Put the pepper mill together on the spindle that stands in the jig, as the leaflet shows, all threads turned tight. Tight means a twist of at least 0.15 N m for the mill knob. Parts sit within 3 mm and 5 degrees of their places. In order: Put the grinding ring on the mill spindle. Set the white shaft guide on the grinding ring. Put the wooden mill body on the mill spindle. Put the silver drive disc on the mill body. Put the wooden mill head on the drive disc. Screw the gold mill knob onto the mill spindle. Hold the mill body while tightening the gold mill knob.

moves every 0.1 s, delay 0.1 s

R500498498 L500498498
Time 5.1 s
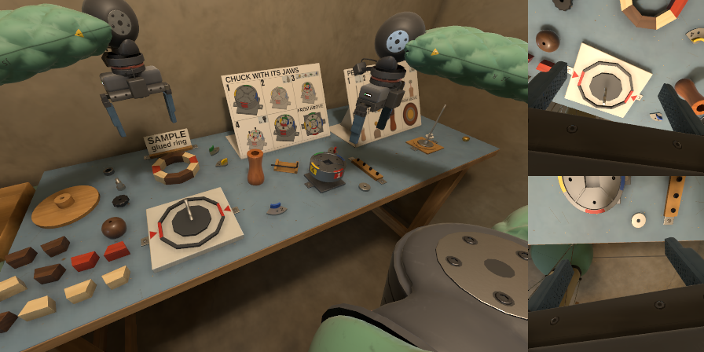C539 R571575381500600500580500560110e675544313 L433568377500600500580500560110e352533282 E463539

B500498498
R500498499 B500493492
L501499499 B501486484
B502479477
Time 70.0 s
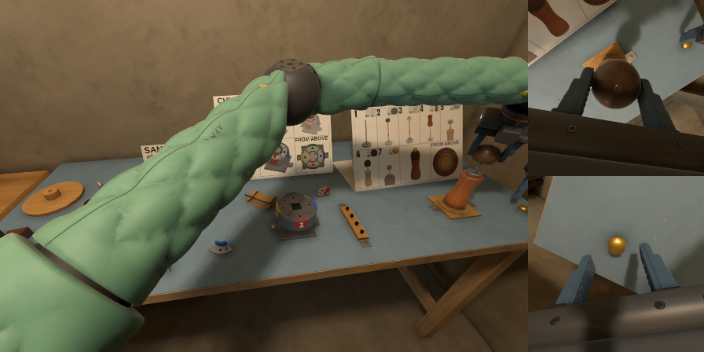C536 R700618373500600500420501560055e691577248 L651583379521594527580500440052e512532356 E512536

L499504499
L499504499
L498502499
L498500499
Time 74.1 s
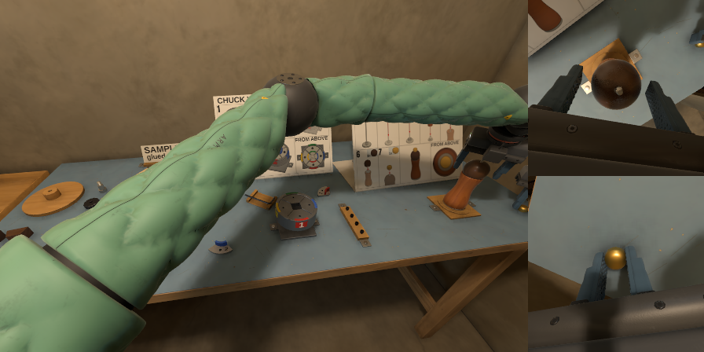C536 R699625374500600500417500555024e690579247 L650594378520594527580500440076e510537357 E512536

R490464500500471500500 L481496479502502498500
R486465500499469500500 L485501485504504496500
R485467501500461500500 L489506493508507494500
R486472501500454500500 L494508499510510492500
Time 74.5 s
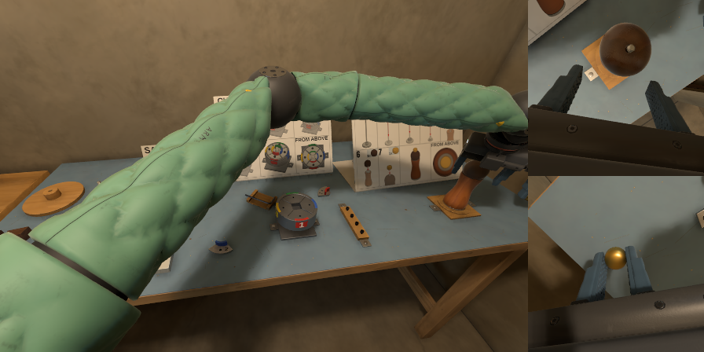C536 R695611374500600500401500512024e691575249 L644594372527591532576500435076e502535362 E512536

R485471500500450500500 L496510501511511490500
R483469501500449500500 L496511502511511489500
R481465501500448500500 L495512502511511488500
R480465501500448500500 L495510502510512487500
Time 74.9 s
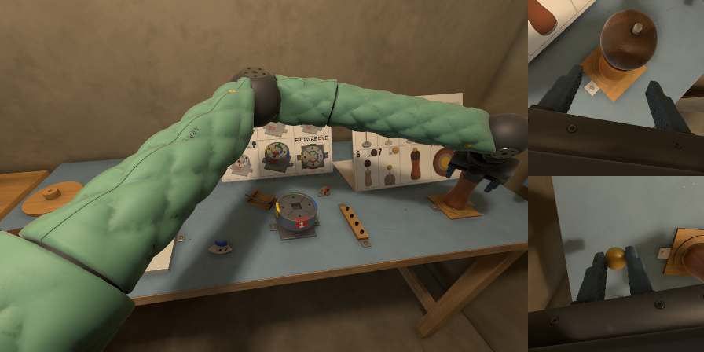C536 R688598375501600500424501435024e691572251 L643600373548578540564500423076e493538367 E512536

R479464501500448500500 L495511501510512487500
R478466501500448500500 L496511501509511487500
R477468501499448500500e496491516 L496511501508511487500
R477471502499448500500 L496511501508512486500
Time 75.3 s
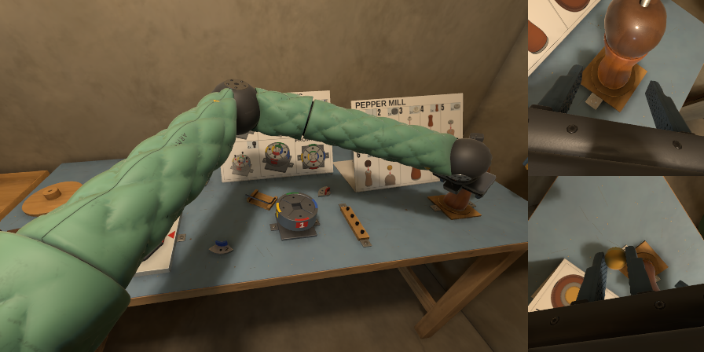C536 R681586375501600500480500402024e690568255 L642605374566564540552500415076e482546371 E512536

R476473502500448500500 L496510500508512485500
R475476502500449500500 L497509500507510486500
R471478501500450500500 L504505503504506491500
R466480502500450501500 L513501505
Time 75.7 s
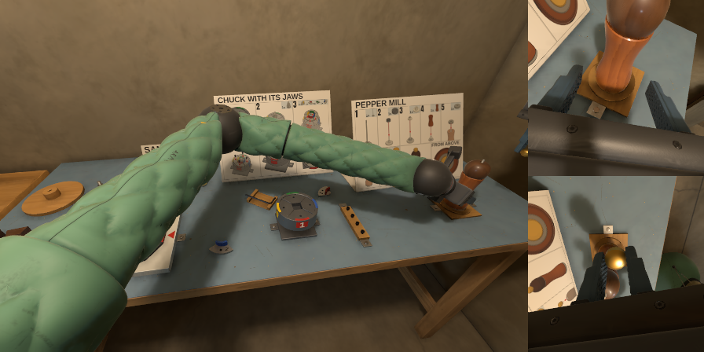C536 R671576377500600500551500414024e690565259 L642609375581548535540500408076e474560374 E512536

R462484502500449500500 L520498507
R462489503500450500500e493498519 L522498508
R462494503500454500500e495487515 L520498509
R469497503499463500500e498478508 L516498507
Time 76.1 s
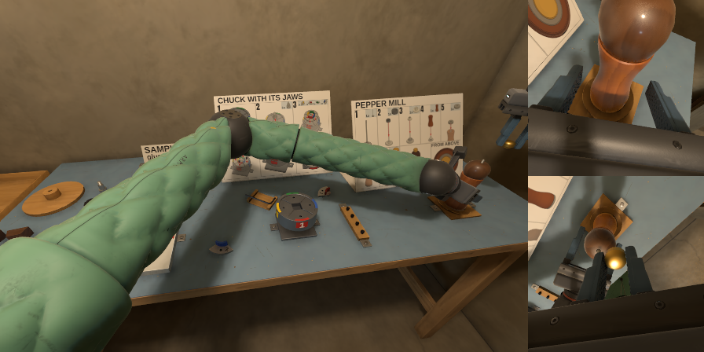C536 R655573378500600500594500467024e687562264 L651609378581547535539500408076e482560372 E512536

R480498501500477500500e499483505 L508498504
Re498496504 L502497500
R498498498
R499498499500500500500
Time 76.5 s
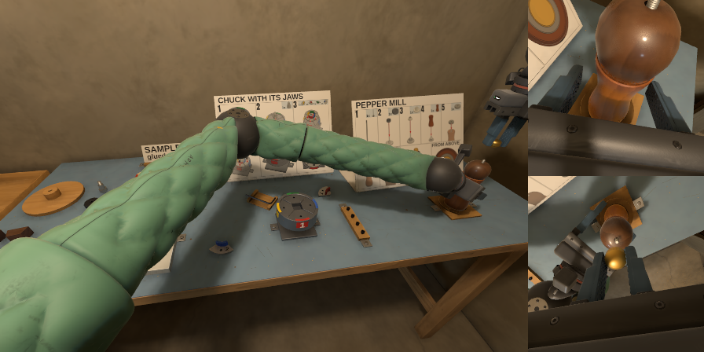C536 R651572378500600500599500487024e688557264 L653609380581547535540500408076e484560371 E512536

R499498499
hold
L499498499500500500460
L499498499500501500460
L499498499500501500460
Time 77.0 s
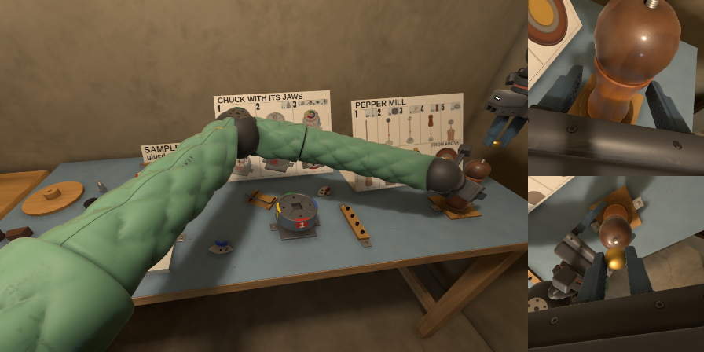C536 R651573378500600500599500487024e688557264 L654609379581547535540500408074e484560371 E512536

L498498500500500500460
L499498499500499500460
L499499499500500500490
L499502499500500500490
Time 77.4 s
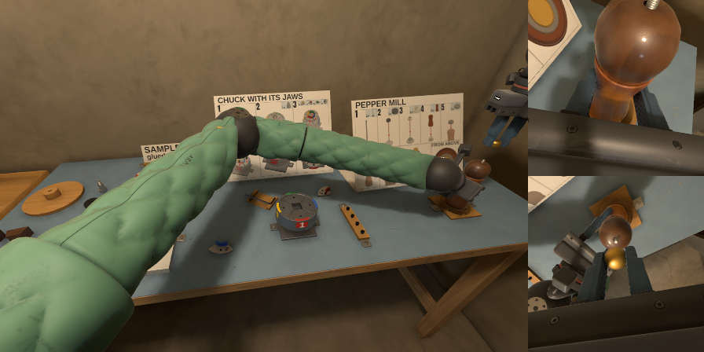C536 R651573378500600500599500487024e688557264 L654609380581547535539500408042e484560371 E512536

L498504499500500500490
L498506499
hold
hold
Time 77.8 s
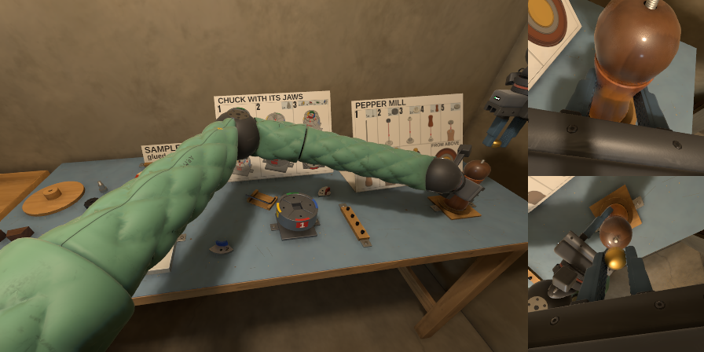C536 R651573379500600500599500487024e688557265 L654609380582546535539500408042e485561371 E512536

hold
L499505499
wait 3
R499506499
R499515499 L498504499
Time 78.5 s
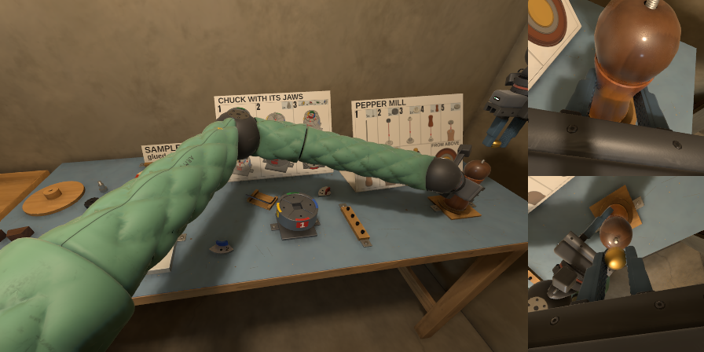C536 R651573379500600500599500487024e688557265 L654609380581547535539500408042e485560371 E512536

R499520499
R498518498
R498510498
hold
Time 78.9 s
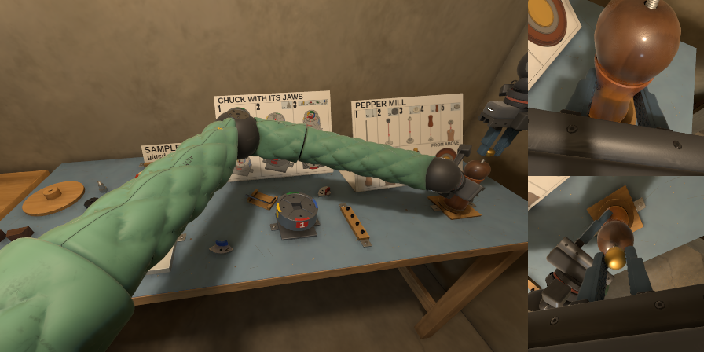C536 R651581378500600500599500487024e688560263 L654609380581547535539500408042e484560371 E512536

hold
R499499499
R499501499
R499503499 L499505499
R499504500
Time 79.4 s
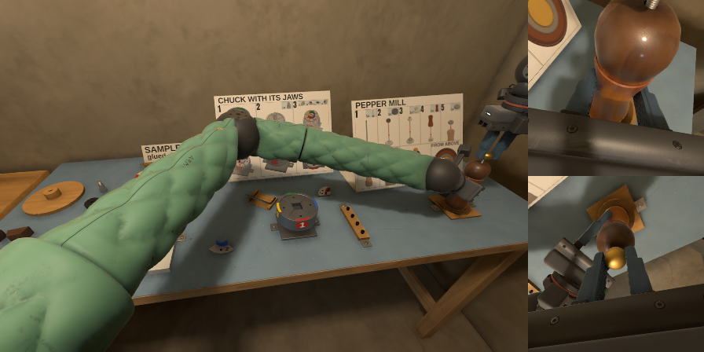C536 R651582378500600500599500487024e689560263 L654609380581547535539500408042e484560371 E512536

R499504500
R499503499
hold
hold
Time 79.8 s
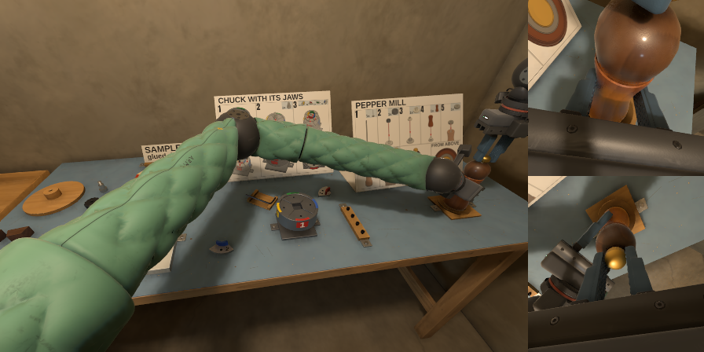C536 R651584379500600500599500487024e689561262 L654609380581547535539500408042e485560371 E512536

R499499500500504500500
R499499500500523500500
R499499499500544500500
R499499499500556500500
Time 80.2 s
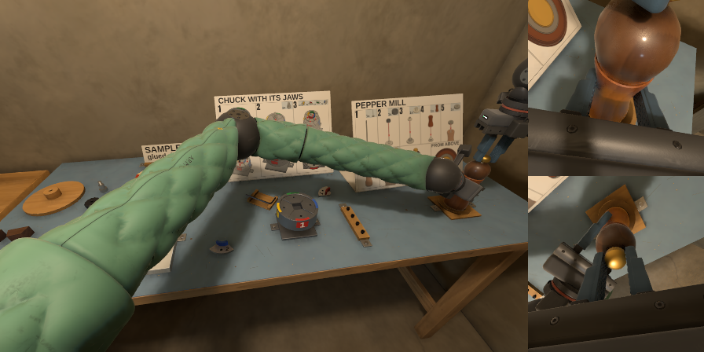C536 R651584379500600500594500466024e689561263 L654609380581547534539500408042e485560371 E512536

R499499499500557500500e499500503
R499499499500558500500
R499499499500558500500
R499499499499557500500
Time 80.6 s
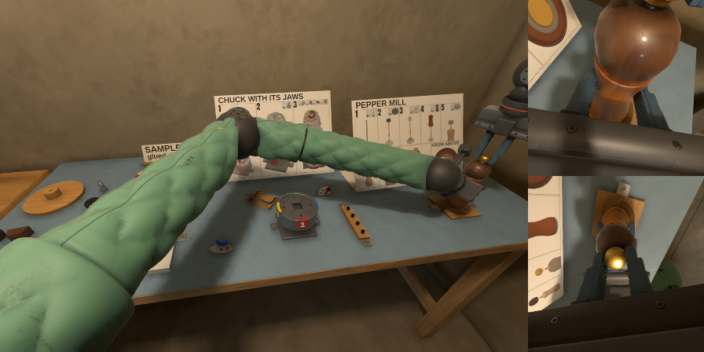C536 R651584379500600501540501408024e689561262 L654609380581547535539500408042e485560371 E512536

R499499499499558500500
R499499499500557500500
R499499499500558500500e498502505
R499499499499559500500
